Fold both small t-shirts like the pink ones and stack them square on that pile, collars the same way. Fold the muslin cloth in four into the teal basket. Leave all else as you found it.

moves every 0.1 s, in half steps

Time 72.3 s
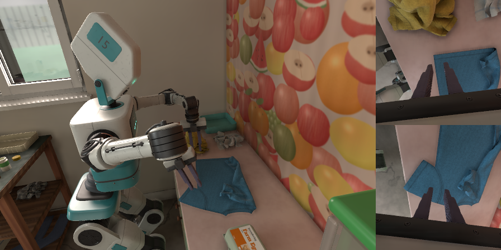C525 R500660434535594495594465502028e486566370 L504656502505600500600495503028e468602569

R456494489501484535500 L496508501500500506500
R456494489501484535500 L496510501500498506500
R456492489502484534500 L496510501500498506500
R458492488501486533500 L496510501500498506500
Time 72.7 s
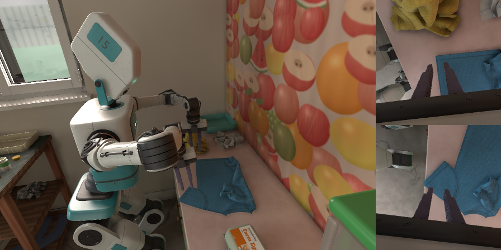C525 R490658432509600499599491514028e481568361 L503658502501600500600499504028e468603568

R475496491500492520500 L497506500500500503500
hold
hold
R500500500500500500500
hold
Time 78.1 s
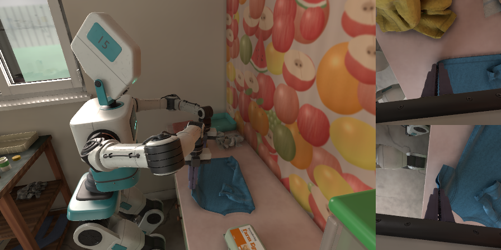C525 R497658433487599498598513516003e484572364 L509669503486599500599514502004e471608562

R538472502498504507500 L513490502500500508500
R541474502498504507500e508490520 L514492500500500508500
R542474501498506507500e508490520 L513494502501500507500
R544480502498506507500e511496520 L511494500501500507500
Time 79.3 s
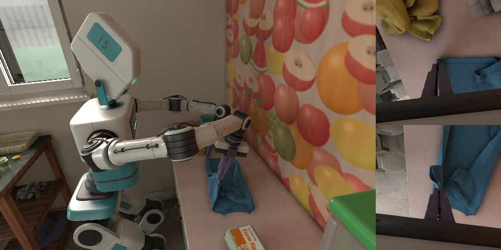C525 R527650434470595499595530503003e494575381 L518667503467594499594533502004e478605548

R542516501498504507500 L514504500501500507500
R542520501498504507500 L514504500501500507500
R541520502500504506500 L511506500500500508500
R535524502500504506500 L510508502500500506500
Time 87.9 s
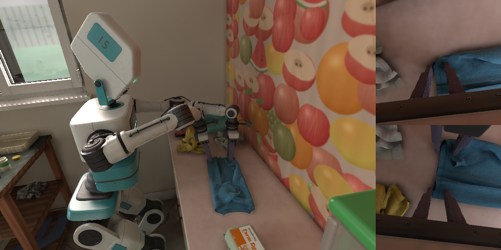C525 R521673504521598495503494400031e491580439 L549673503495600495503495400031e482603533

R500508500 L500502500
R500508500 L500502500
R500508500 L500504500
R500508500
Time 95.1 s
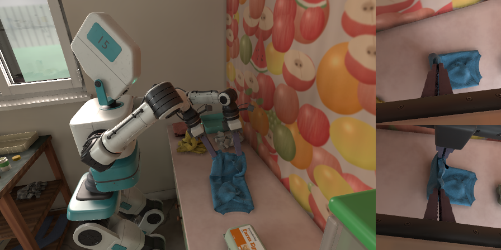C525 R524638459544590493502492400004e484548395 L551639459518598491502491400004e481585511

L500500503 B500500494
R499500501
R499500504500498500500 L500500503500498500500
R501500507 L500500508
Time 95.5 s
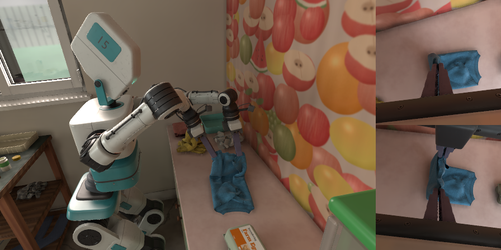C525 R523638458544590493502492400004e483548394 L551638459518598491502491400004e482585511

R503500506 L501500507
hold
L500500500
hold
hold
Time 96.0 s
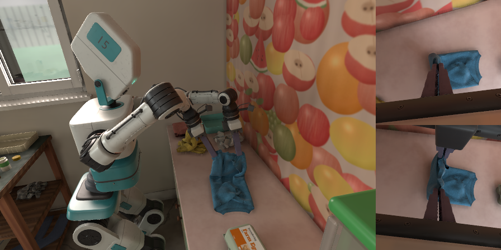C525 R524638459544590493502492400004e483548395 L551638459518598491502491400004e482586512

R499500499497500494500 L501500499492500497500
R500500497497498489500 L500500497483498497500
R499502499496498487500 L499500499480498497500
R500502497495498486500 L499500496482500495500
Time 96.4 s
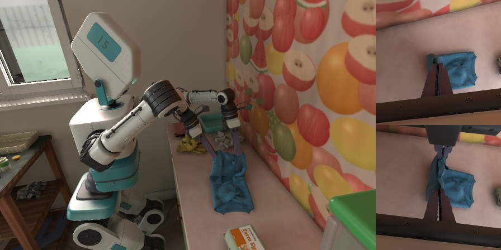C525 R523638458550586492502489401004e483547397 L551638459520596482503481402004e483588521

R500500497495498486500 L500502497480498494500
R500500497496498487500 L501500499482498495500
L501500499487500498500
hold
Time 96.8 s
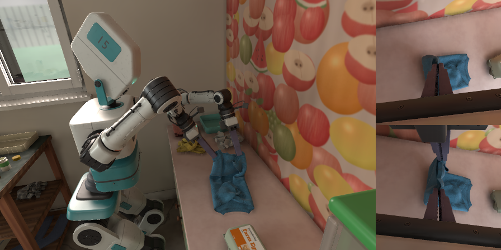C525 R524638458557581490503486401004e482545400 L551639459523593471503469405004e483592530

hold
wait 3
R499500501 L500500503 B500500499
B500500497
R500500503 L500500506500498500500 B500500496
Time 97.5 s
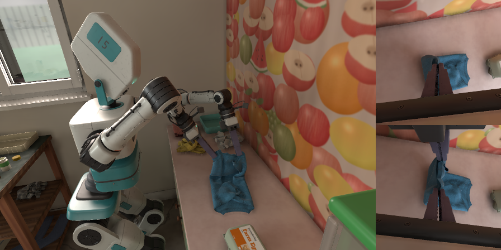C525 R523638458557581490502486401004e482545400 L551639458523593470502469405004e483593530

R500500506499498499500 L500500506 B500500494
R500500508 L501500510500498500500 B500500492
R501500510500498500500 L501500513 B500500490
R501500513501496501500 L501500516500498500500 B500500488
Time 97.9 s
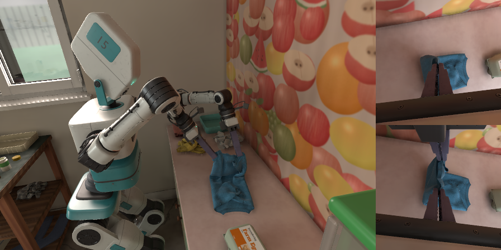C525 R524638456557581489501486401004e480546399 L551639457523593470501469405004e485593530

R501500516500496500500 L501500518500496500500 B500500487
R501500518500496500500 L500500523500494500500 B500500486
R501500521500494500500 L501500527500494500500 B500500484
R501500524500494500500 L501500530500496500500 B500500482
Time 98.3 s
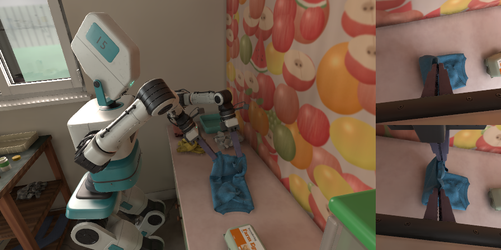C525 R523638455557581489501486401004e478546398 L551639455522593470501469405004e487593531

R501500527500494500500 L501500533500494500500 B500500481
R501500530500494500500 L501500535500492500500 B500500481
R502500531501492499500 L502500537500494500500 B500500480
R501500533501492499500e501498521 L502500540500494500500e495496532 B500500478
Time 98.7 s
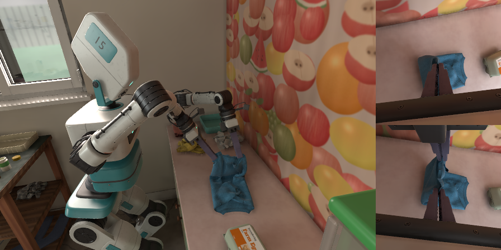C525 R523638454557581488500486401004e475547397 L551639454522593469499469405004e491594532

R501500533500492500500 L502500542501492501500 B500500477
R502500534500492500500 L503500544500492500500 B500500477
R502500537500492500500 L502500545500490500500 B500500477
R502498540500490500500 L502500548500490500500 B500500477
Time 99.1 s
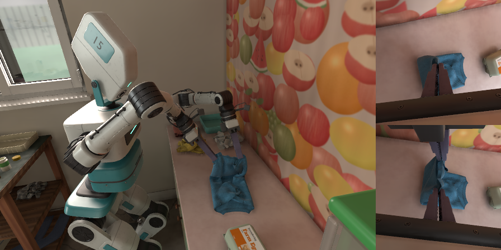C525 R523638453557581488499486401004e471547397 L551639453522593469499469405004e495594534

R502500540500490500500 L502500548500492500500 B500500477
R504500538500490500500 L503502547500492500500 B500500476
R502500540501492499500 L503502547501490501500 B500500476
R502500540501492499500 L503500547501490501500 B500500477
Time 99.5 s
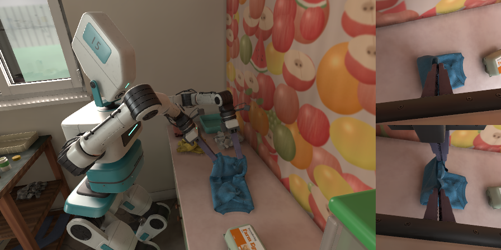C525 R523638453557581488498486401004e468549397 L551639452522593469499469405004e499595536

R502500540500490500500 L502500548500492500500 B500500478
R502500540500490500500 L502500548500492500500 B500500478
R502500537500492500500 L503500547500490500500e491496539 B500500478
R504500535500492500500e501502524 L503500544500490500500 B500500479
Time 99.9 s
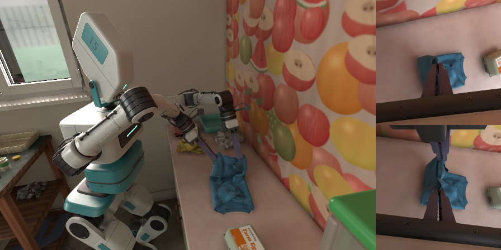C525 R523638453557581488499486401004e465551397 L551639453522593469499469405004e502596538

R502500534500492500500 L503498544500492500500 B500500480
R502498534500492500500 L502500542500492500500 B500500481
R502500534500492500500 L501502541500492500500 B500500483
R502500534500492500500 L502500540500494500500 B500500484
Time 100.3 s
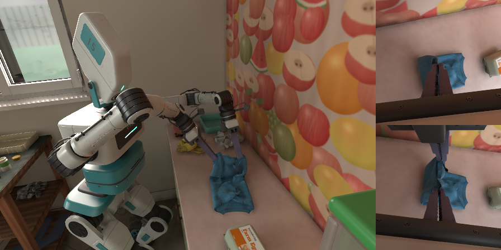C525 R523638453557581488499486401004e462551398 L551639453522593469499469405004e504596540

R502500531501492499500 L502500537501494501500 B500500485
R501500527501494499500 L501500533501494501500 B500500487
R501500524500494500500 L501500530500494500500 B500500489
R501498521500494500500 L501500527500494500500 B500500490
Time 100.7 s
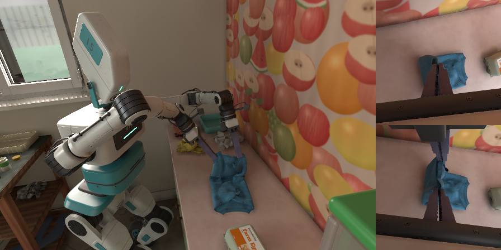C525 R523638455557581489500486401004e460553399 L551639455522593470500469405004e506596541

R501500518500496500500 L502500523 B500500491
R501500516500496500500 L502500520500496500500 B500500493
R501500516500496500500 L501500518500496500500 B500500495
R501500513 L500500514
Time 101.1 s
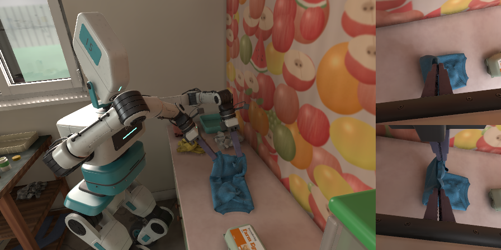C525 R523638456558581489501486401004e459553399 L551639456522593470501469405004e506597542

R500500508500498500500 L500500511500498500500
R498500507 L501502510
R500500506 L500500506500498500500
hold
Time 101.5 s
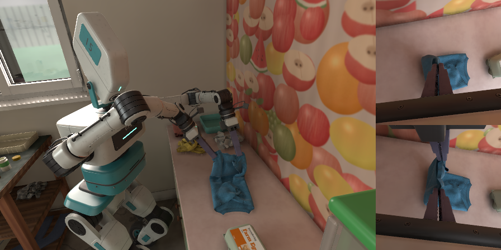C525 R523638457558581490502486401004e459554400 L551639458523593470502469405004e505597544

L501500501
hold
hold
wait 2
B500500495
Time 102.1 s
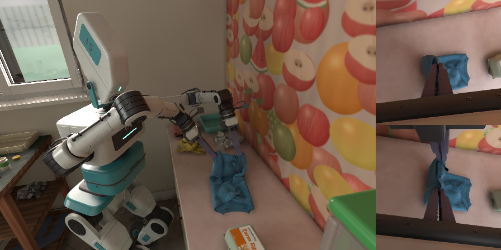C525 R524638457558581490502486401004e459554400 L551639458523593470502469405004e505597544

B500500481
B500500467
L499500496 B500500461
B500500467
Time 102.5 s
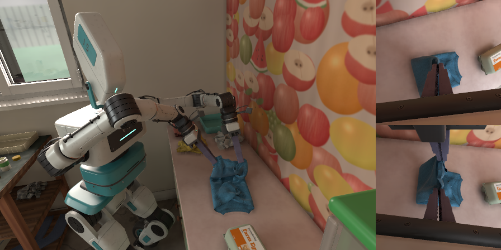C525 R522638445556581484492486401004e454554396 L550639443520593468493469405004e512597535

B500500483
L501500504
hold
hold
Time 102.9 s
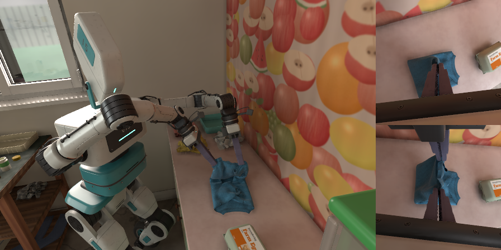C525 R522638444556581483491486401004e452554394 L549639441519593468492469405004e514597532

hold
hold
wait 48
B500500495
B500500483
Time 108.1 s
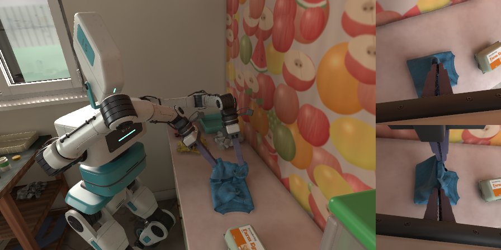C525 R522638442556581483490486402004e451554394 L549639440519593468491469405004e514597531

B500500473
L500500497 B500500474
B500500486
L500500503
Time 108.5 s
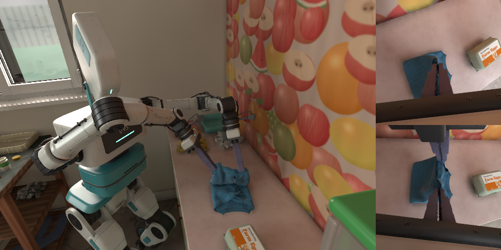C525 R520638435555581479484486402004e446554390 L547639430517593467485469406004e519597523

hold
hold
hold
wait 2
R507514485506492506500 L509514492510494504500
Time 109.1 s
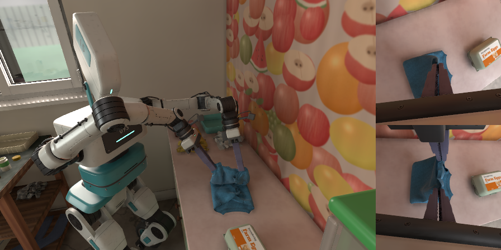C525 R520638435555581479484486402004e447554391 L547639431517593467485469406004e518597524

R515526469511486514500 L516530482521486507500
R518532464514484517500 L519536476524484508500
R515532466514484517500 L517534478523486506500
R509536469512490516500 L512536478521492507500
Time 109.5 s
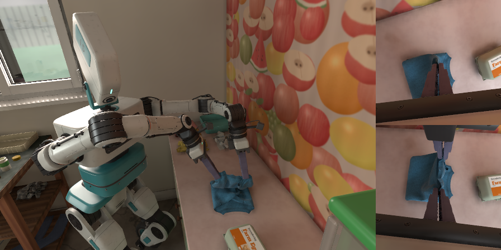C525 R524645428546588493497494400004e447561378 L551646427514598484497484401004e520596508

R503542469510496516500 L505542473520498509500
R502546470510500516500 L502546473518500507500
R501546472508500514500 L502546473517500506500
R500540477508500511500 L502540479515500505500
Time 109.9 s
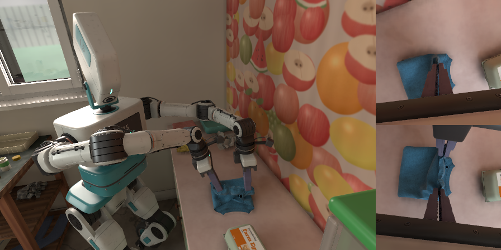C525 R524655421535594500499501400004e448570372 L552656421507600499498499400004e517597490

R499536484510500510500 L500534486511500503500
R502534487511500509500 L499532487510500504500
R500532489510500507500 L500532489510500504500
R499518493504500504500 L500520492
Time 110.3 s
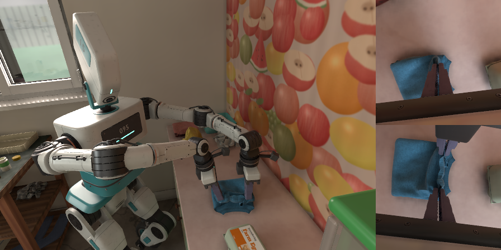C525 R524663418528596508499508400004e448577368 L552663418503600508498508400004e513599478

L500506497501500499500
hold
R500500500
hold
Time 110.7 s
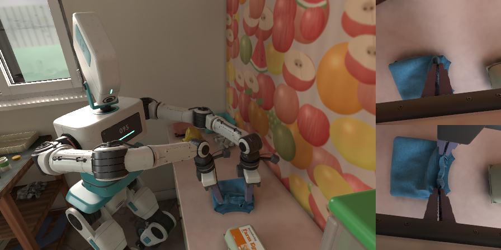C525 R524663418528596508498508400004e449578368 L552664417503600508498508400004e513599477

hold
R500512500504500501500 L501512499503500500500
R501524499506500503500 L501524499504500501500
R503530497506500503500 L500528497506500503500
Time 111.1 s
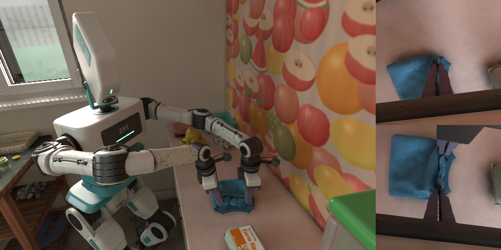C525 R524667418527596510498511401004e449580367 L552667417503599510498511401004e512600475

R500528497504500501510 L501526499506500503509
R499516493503500500509 L500518494
R500506489501500501522 L500508489501500499522
R500502486501500501500 L500502486501500499500
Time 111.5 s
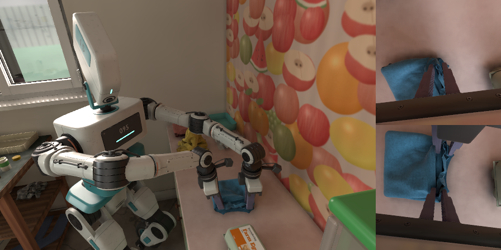C525 R524670416525596512498513401014e449583366 L552671415502599513498513401026e508601469

R500502486503500500526 L502500484503500500519
R500502486 L500500483
R499500487 L500500486
R499500493 L502500493
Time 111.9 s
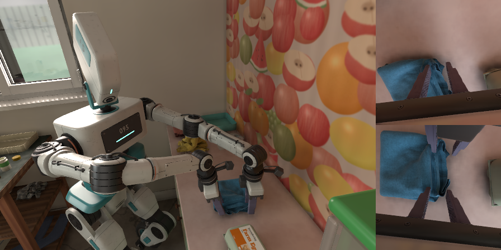C525 R524670413526596513498514401040e447584364 L552671412501599514498514401039e502600460

R500502497 L500502497
R500510500 L500510500
R500518500 L500518500
L500514500
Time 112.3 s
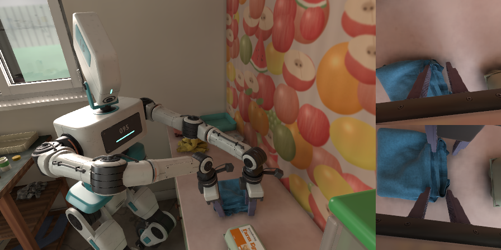C525 R524673413525596513498514401040e448585364 L552673412502599514498514401039e501601459

R500504500
hold
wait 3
R500502500 L500502500
R500504500 L500504500
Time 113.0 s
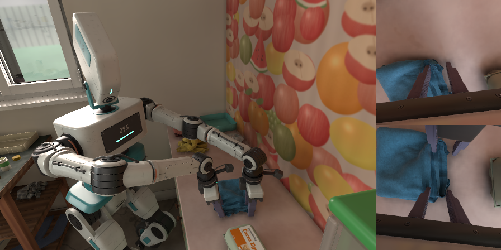C525 R524673413526596513498514401040e448585364 L552673412502599514498514401039e501601459

R500506500
L500504500
R500504500
R500506500 L500504500
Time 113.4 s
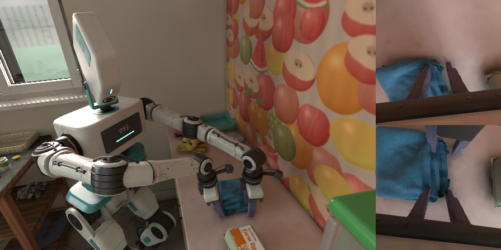C525 R524673413526596513498514401040e448586364 L552673412502599514498514401039e501602459

L501506499
R500506500500500500494 L501506499500500500495
R500508503 L500504500
R501508504501500501490 L500506503500500500489
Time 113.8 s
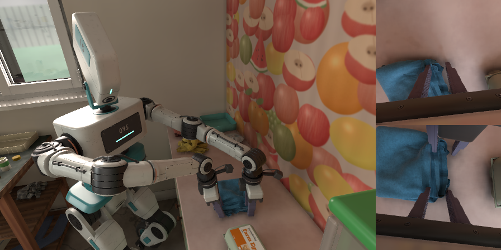C525 R524674413526596513498513401039e448586364 L552674413502599515498515401029e500602458

R500508506 L500506506
R500506508501500499493 L500506506499500501495
R500506508 L501506507
R500506506501500501494 L500506506500498500494
